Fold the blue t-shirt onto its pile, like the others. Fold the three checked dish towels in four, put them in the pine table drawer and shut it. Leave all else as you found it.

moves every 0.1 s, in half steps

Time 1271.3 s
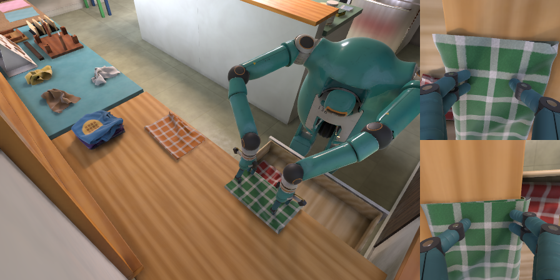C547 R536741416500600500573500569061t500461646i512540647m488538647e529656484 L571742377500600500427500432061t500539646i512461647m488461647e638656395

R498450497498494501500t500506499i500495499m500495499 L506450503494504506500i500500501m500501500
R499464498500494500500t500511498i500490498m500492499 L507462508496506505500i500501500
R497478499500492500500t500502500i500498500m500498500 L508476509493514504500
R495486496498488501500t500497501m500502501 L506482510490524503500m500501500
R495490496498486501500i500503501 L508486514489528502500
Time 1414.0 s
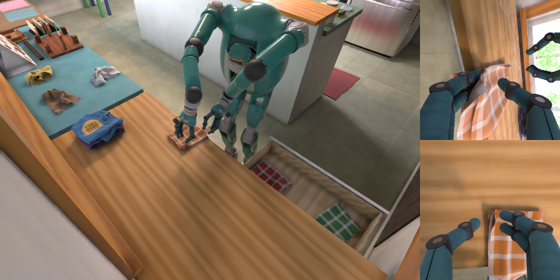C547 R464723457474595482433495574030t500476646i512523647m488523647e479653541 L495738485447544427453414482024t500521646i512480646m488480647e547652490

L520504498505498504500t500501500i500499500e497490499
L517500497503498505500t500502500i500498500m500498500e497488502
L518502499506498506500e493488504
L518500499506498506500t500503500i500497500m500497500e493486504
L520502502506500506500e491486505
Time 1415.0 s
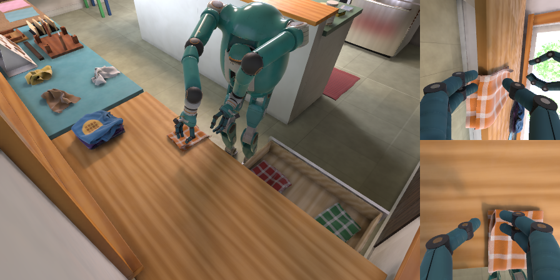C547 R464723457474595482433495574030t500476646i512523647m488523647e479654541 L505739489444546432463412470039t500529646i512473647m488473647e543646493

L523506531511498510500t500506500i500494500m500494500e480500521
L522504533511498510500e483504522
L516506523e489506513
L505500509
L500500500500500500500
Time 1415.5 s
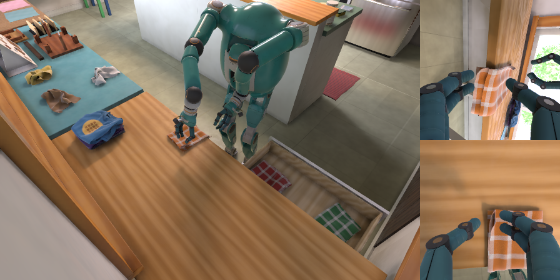C547 R464723457474595482433495574030t500476646i512523647m488523647e479654541 L509740494442547434469412465049t500534646i512467647m488467647e540647497

hold
L500500500
hold
R498502501 Lt500502500i500498500m500498500
R490512511495500496500 L495504503
R483522519490500492500 L490508506t500504500i500496500m500496500
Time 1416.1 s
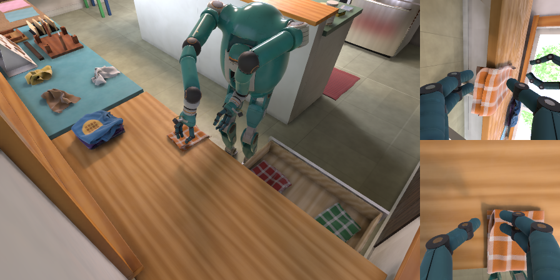C547 R463725459476595480432498574030t500476646i512523647m488523647e476654542 L508740494441547434469412465052t500535646i512466647m488466647e540647497

R483526522488500491500 L486508508
R489526516489500493500 L486506508t500503500i500496500m500496500e503510498
R495526508490498494500m500499500 L488508507t500503500i500497500m500497500e503510498
R500526500491498493500 L489508504501500502500t500504500i500496500m500496500
R501524497491498493500 L488508507t500504500i500496500m500496500
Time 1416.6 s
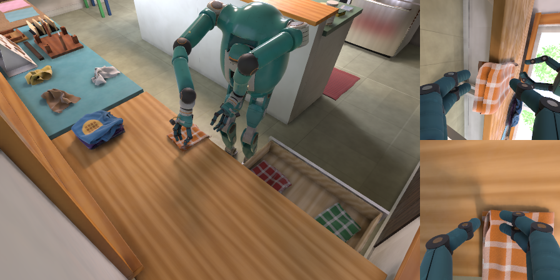C547 R461732461482594471432510573030t500476646i512523647m488522647e464657549 L505742496441547434469412465062t500541646i512461647m488461647e540650498

R502522496492500495500 L488508507t500504500i500496500m500496500e502512496
R504516495 L490506506
R508512493 L492506502t500503500i500497500m500497500
R510506489 L491504505
R512506488 L492506507t500503500i500497500m500497500
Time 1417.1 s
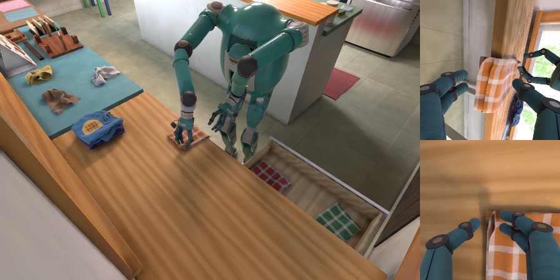C547 R463735459483593468432512572029t500476646i512523647m488522647e465660549 L502744498441547434469412465071t500545646i512457647m488457647e540653498

R511506487 L491506505
R512504486 L492504502t500503500i500497500m500497500
R511504487 L493504504
R510506489 L493504504t500503500i500497500m500497500
R507508491 L491506505
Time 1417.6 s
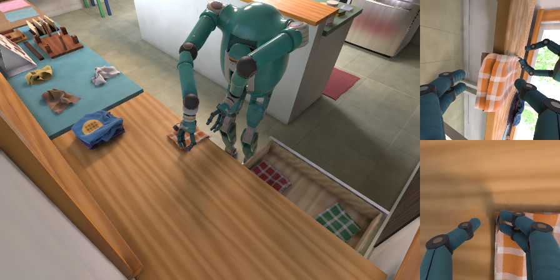C547 R466737456484593469432512572029t500476646i512523647m488522647e471662546 L500745499441547434469412465078t500548646i512453647m488453647e539654499

R506510494 L491504505t500503500i500497500m500497500
R504512495 L493504504
R504510495 L493504504t500503500i500497500m500497500
R502508496 L491506505
R505506497 L491506505t500503500i500496500m500496500
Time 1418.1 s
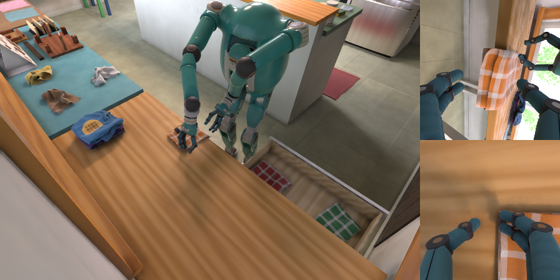C547 R467739454483593469432512572029t500476646i512523647m488522647e475664544 L498747500441547434469412465085t500552646i512450647m488450647e538655500

L488508507t500503500i500496500m500496500
R502500496 L485510509
R501492497 L486510508t500504500i500496500m500496500
R502484499 L487508505
R501476502 L489506504t500504500i500496500m500496500
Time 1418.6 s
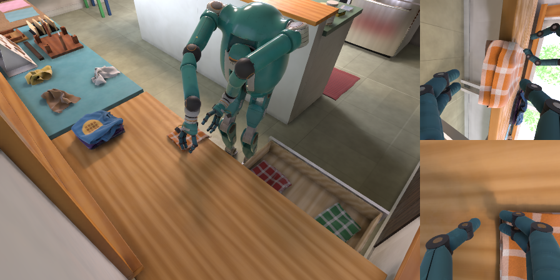C547 R468737454483593468432512572029t500476646i512523647m488522647e476663544 L494749502441547434469412465095t500557646i512444647m488444647e538658502

R502472503 L491506505
R501466506504500500500 L492506507t500503500i500497500m500497500
R497464511510500501500 L491504505t500503500i500497500m500497500
R495460519513500502500 L493504504
R493456527513500502500 L493504504t500502500i500498500m500498500
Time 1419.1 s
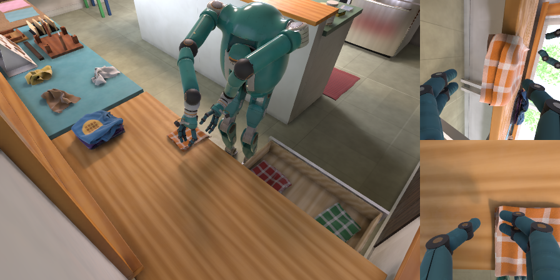C547 R467727457482595475432507573029t500476646i512523647m488522647e472657544 L492751503441547434469412465103t500561646i512440647m488440647e537660504

R487450533514502501500 L493504504
R488450535514502501500
R493468523 L498502501
R498490508503500501500
R500500500
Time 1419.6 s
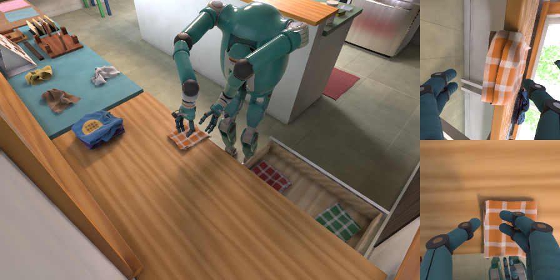C547 R465719464481597482433501574029t500476646i512523647m488522647e466650547 L491751504441547434469412465105t500562646i512440647m488440647e537661504

hold
hold
hold
L500498500
R499502498 Le496494505
hold
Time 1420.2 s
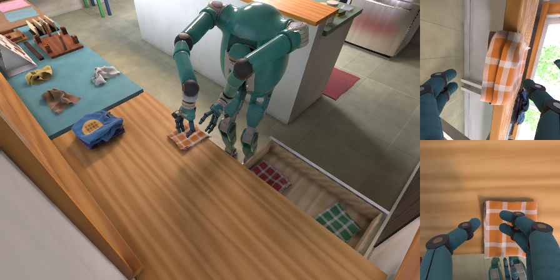C547 R465719463481597482433501574029t500476646i512523647m488522647e466650546 L491751504441547434469412465105t500562646i512440647m488440647e536660505

hold
hold
L499500498
L495500496
L493500492
L492500491
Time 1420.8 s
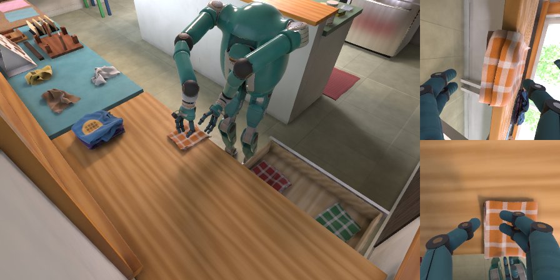C547 R465719463481597482433501574029t500476646i512523647m488522647e467650546 L490751502441547434469412465105t500562646i512440647m488440647e536660505

L492500491
L492500491
L492500491
L492498491
L493500492
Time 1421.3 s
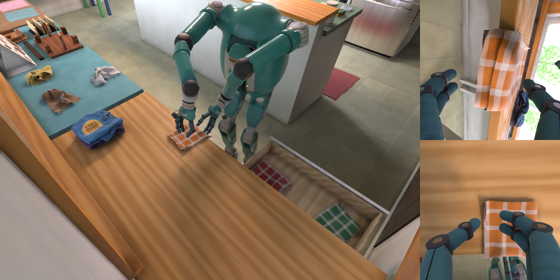C547 R465719463481597482433501574029t500476646i512523647m488522647e467650546 L488751500441547434469412465105t500562646i512440647m488440647e537659504

L493500492
L493500492
L492498491
L492500491
L492500491
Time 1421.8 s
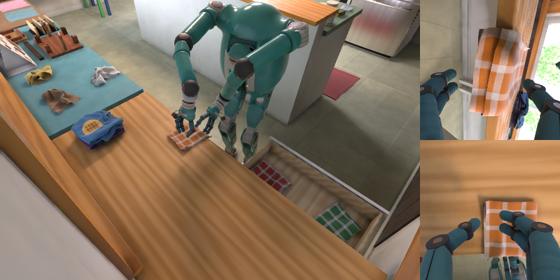C547 R465719463481597482433501574029t500476646i512523647m488522647e467650546 L486751498441547434469412465105t500562646i512440647m488440647e537659503

L493500492
L493500492
L492500491
L492500491
L491500493
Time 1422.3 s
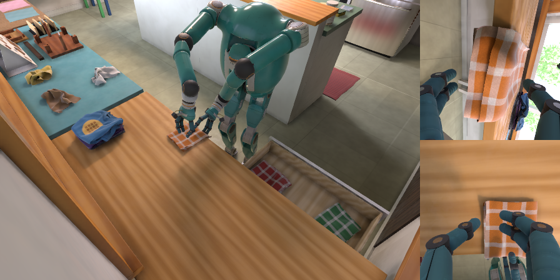C547 R465719463481597482433501574029t500476646i512523647m488522647e467650546 L484751495441547434469412465105t500562646i512440647m488440647e537658503

L491500493
L493500492t500499500i500499500m500499500
L492500491i500501500m500501500e497494502
L492500491
L493500492
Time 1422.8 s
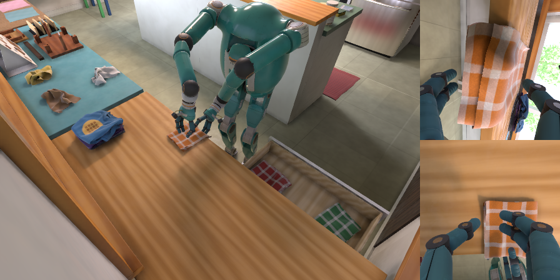C547 R465720463481597482433501574029t500476646i512523647m488522647e466650546 L482751493441547434469412465103t500561646i512440647m488440647e537658503

L492498491
L492498491
L492500491
L493500492i500499500m500499500
L493500492t500496500i500502500m500502500
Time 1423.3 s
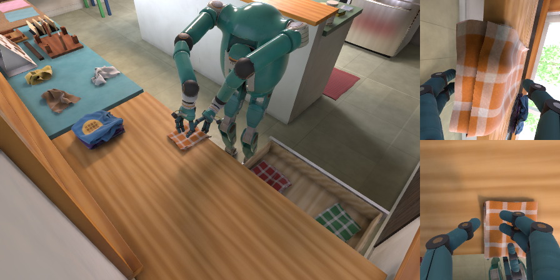C547 R465719463481597482433501574029t500476646i512523647m488522647e466650546 L480751491441547434469412465103t500561646i512440647m488440647e537658502

L492500491t500500499i500500499m500500499
L492500491t500495500i500504500m500503500
L492500491t500502500i500499500m500499500
L493500492499502498500t500501500i500499500
L493500492m500499500
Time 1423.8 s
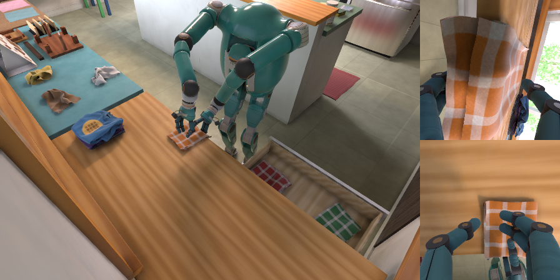C547 R465719463481597482433501574029t500476646i512523647m488522647e466650546 L478751488441547434468412465101t500560646i512441647m488441647e538658502

L496496493500500500500t500498500i500502500m500502500
L499492498t500486501i500511501m500510501
L501488502t500495500i500505500m500504500
L502488503i500504500m500504500
L502490503i500501499m500502499
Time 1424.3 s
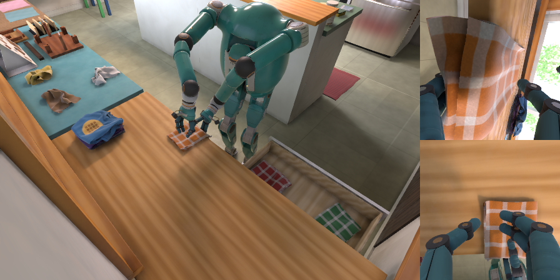C547 R465719463481597482433501574029t500476646i512523647m488522647e466650546 L478748488441547434469412465089t500553646i512448647m488447647e538656501

L502490503t500499500i500503500m500503500
L505490504t500497500i500504500m500504500
L506492506t500496500i500505500m500505500e495488503
L506494506t500496500
L506494506i500504500m500504500
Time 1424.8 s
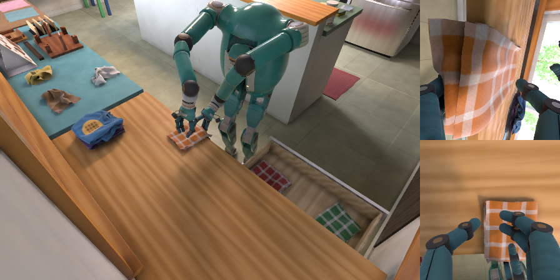C547 R465720463481597482433501574029t500476646i512523647m488522647e466650546 L479746490441547434469412465079t500550646i512453647m488453647e537653501

L509494507t500497500m500503500
L509496507t500497500i500504500m500505500
L507496508t500497500
L507496508t500492500i500505500m500505500
L506494506t500491500i500505500m500505500
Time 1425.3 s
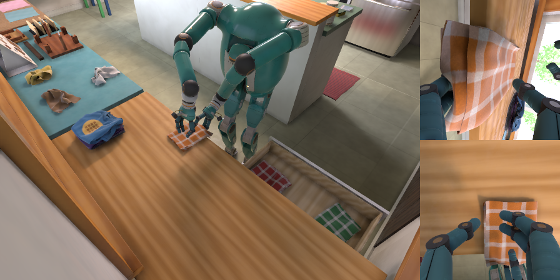C547 R465719463481597482433501574029t500476646i512523647m488522647e466650546 L481745492441547434469412465067t500543646i512458647m488459647e537652501

L506492506t500496500i500505500m500505500
L506492506t500496500i500505500m500505500
L506494506t500495500i500505500m500505500
L506494506i500505500m500505500
L509492507t500495500i500505500m500505500
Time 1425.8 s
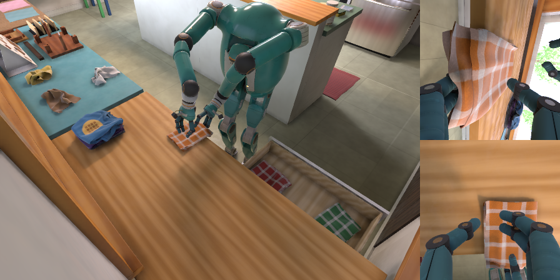C547 R465719463481597482433501574029t500476646i512523647m488522647e466650546 L483743493441547434469412465053t500535646i512465647m488466647e537651501

L506492506t500495500i500505500m500505500
L505494504t500495500i500505500m500505500
L504496502t500495500i500505500m500505500
L501498502t500493498i500505499m500505499
Lt500498500i500503500m500502500
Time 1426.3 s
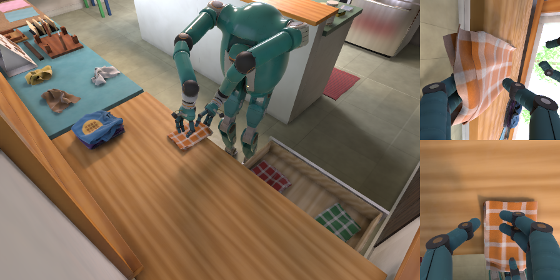C547 R465719463481597482433501574029t500476646i512523647m488522647e466650546 L484741494441547434469412465039t500528645i512472647m488472647e537649500

Li500501500m500501500
hold
hold
hold
L500502500
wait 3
L499500498t500498500i500501500m500501500
Lt500492498i500506499m500506499
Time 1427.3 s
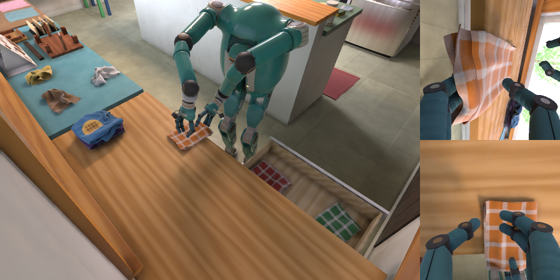C547 R465719463481597482433501574029t500476646i512523647m488522647e466650546 L483742494441547434469412465038t500528646i512473647m488473647e537650500

L499502498t500496500i500503500m500503500
Lt500495500i500505500m500505500
L500502500t500496500i500504500m500504500
L500502500t500495500i500504500m500505500
L500504500t500495500i500504500m500505500
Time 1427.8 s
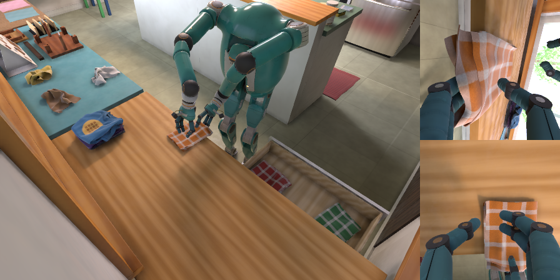C547 R465719463481597482433501574029t500476646i512523647m488522647e466650546 L483742494441547434469412465023t500520645i512479646m488479646e537650500

L498504501t500496500i500508500m500508500
L501504502t500496500i500504500m500505500
L501504502t500496500i500505500m500505500
L501504502t500496500i500504500m500505500
L501504502t500496500i500504500m500505500
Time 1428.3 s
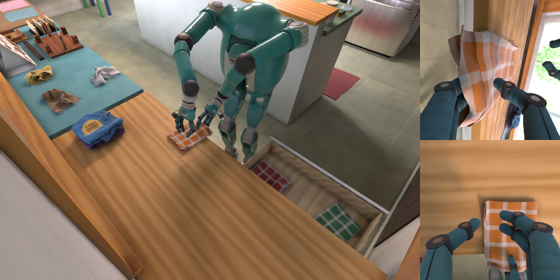C547 R465719463481597482433501574029t500476646i512523647m488522647e466650546 L483743494441547434469412465009t500513645i512486646m488487647e537651501

Lt500496500i500505500m500505500
Lt500496500i500505500m500505500
Lt500496500i500505500m500505500
Lt500495500i500505500m500506499
Lt500495500i500505500m500507499
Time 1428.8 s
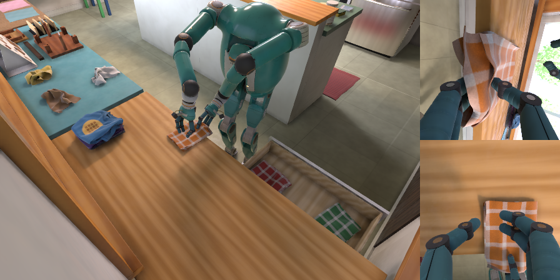C547 R465719463481597482433501574029t500476646i512523647m488522647e466650546 L484744495441547434469412465001t500509646i512492647m488491648e537652501

R500500500 Lt500494500i500506500m500508499
Lt500498499i500508499
Lt500491496i500508497m500508497
Lt500479489i500517492m500518492
Lt500469481i500524486m500525486
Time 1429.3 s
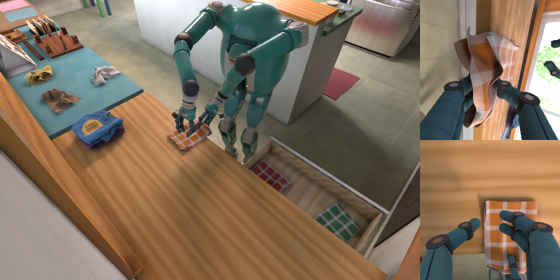C547 R465719463481597482433501574029t500476646i512523647m488522647e466650546 L484744495441547434468412465000t500509647i512494648m488492649e537652501

Lt500466478i500526484m500528484
hold
Lt500468479i500526485
hold
hold
L498484497505498497500e499476498
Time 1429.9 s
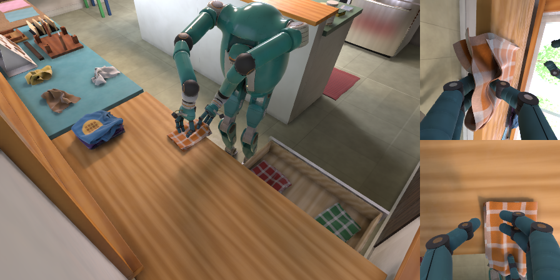C547 R465719463481597482433501574029t500476646i512523647m488522647e466650546 L484744495441547434468412465000t500507646i512494648m488493648e537652501

L498472497509498492500
L503470501510500489500
L504474502510500489500
L503470501511498491500
L503470501513498490500
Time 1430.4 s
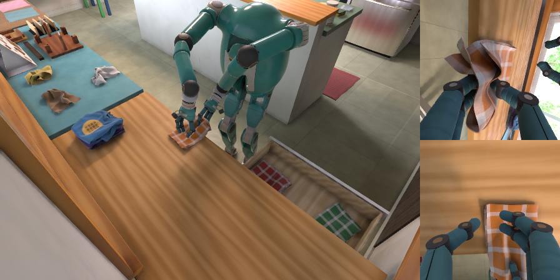C547 R465720463481597482433501574029t500476646i512523647m488522647e466650546 L484737495446557438462418458000t500507646i512494648m488494648e539640498

L501472502512500488500e509452492
L501472502510500489500e508454498
L502470503509500492500e511458496
L504470502509500492500e512460493
L504472502511500491500e513462495
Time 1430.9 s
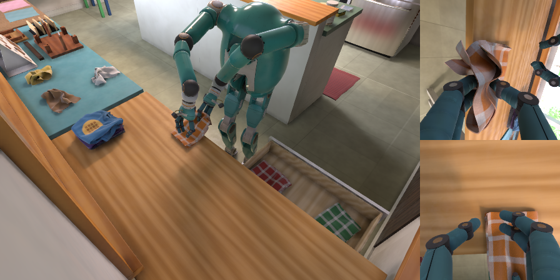C547 R465719463481597482433501574029t500476646i512523647m488522647e467650546 L485728496452568445455427449000t500507646i512494648m488494648e542628496

L501472502511500491500
L503468501508500490500
L505474504508500490500
L504472502509500492500
L504472502509500492500
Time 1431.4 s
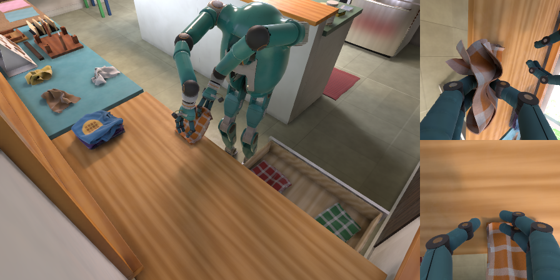C547 R465720463481597482433501574029t500476646i512523647m488522647e467650546 L486721497457576452449436443000t500507646i512494648m488494648e546618494

L504470502509500492500e512462505
L504470507508500493500
L506468506508500493500
L507468508508500493500
L509470507506498494500
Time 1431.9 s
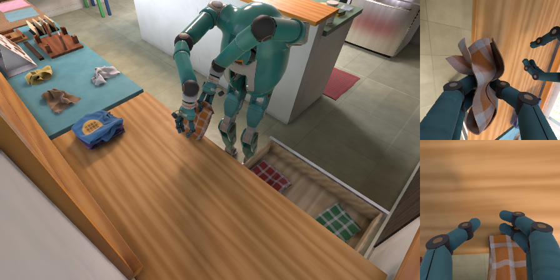C547 R465719463481597482433501574029t500476646i512523647m488522647e466650546 L488713498463582458445443438000t500507646i512494648m488494648e550609495

L510472508506500494500
L510478508508500493500
L511484510508500493500e510478506
L512490512
L513492511502500496500
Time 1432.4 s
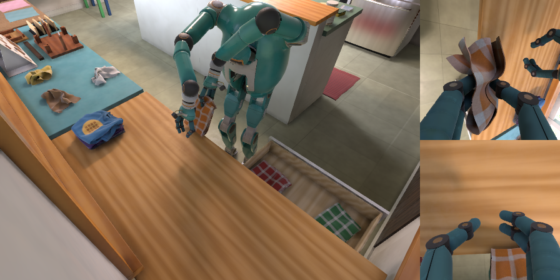C547 R465719463481597482433501574029t500476646i512523647m488522647e467650546 L490707501467586462443450435000t500507646i512494648m488494648e553603496

L517496513
L518498515
L517498518502500499500
L518498519
L521498520502500499500
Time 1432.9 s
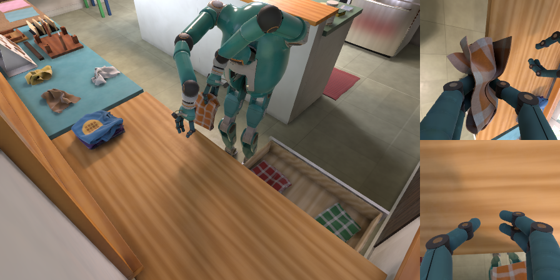C547 R465719463481597482433501574029t500476646i512523647m488522647e467650546 L495707505468587464442452435000t500507646i512494648m488494648e554601496

L521498520503500498500e501490506
L513500513
L505500504
hold
hold
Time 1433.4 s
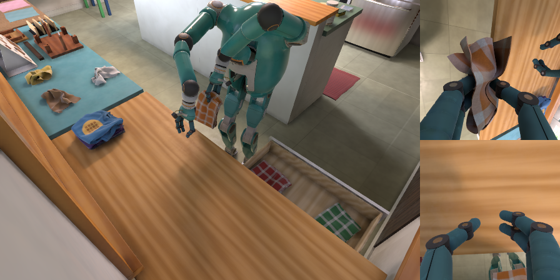C547 R465719463481597482433501574029t500476646i512523647m488522647e466650546 L498706508469588465442453434000t500506646i512494648m488494648e555600497

hold
hold
L499500498
hold
hold
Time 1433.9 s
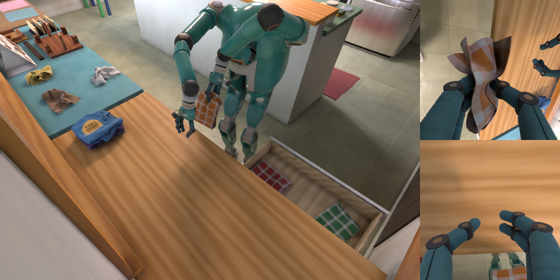C547 R465719463481597482433501574029t500476646i512523647m488522647e466650546 L498706508469588465442453434000t500506646i512494648m488494648e555600496

hold
hold
hold
hold
hold
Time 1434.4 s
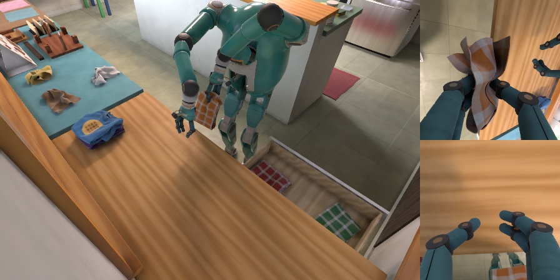C547 R465719463481597482433501574029t500476646i512523647m488522647e466650546 L498706508469588465442453434000t500506646i512494648m488494648e555600496

hold
hold
hold
hold
hold
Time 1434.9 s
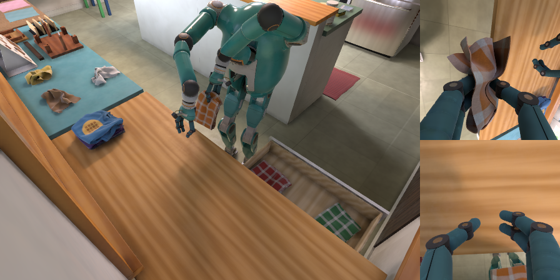C547 R465719463481597482433501574029t500476646i512523647m488522647e466650546 L498706508469588465442453434000t500506646i512494648m488494648e555600496

hold
B500501500
B500504500
B501507499
B501509499
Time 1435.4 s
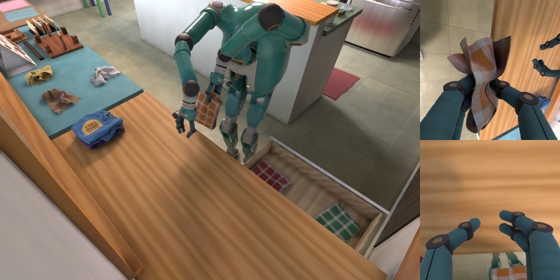C547 R466719462481597482433501574029t500476646i512523647m488522647e468650545 L499706507469588465441453434000t500506646i512494648m488494648e556600495

B502512499
B502515499
B502517498
B502519498
B503522497
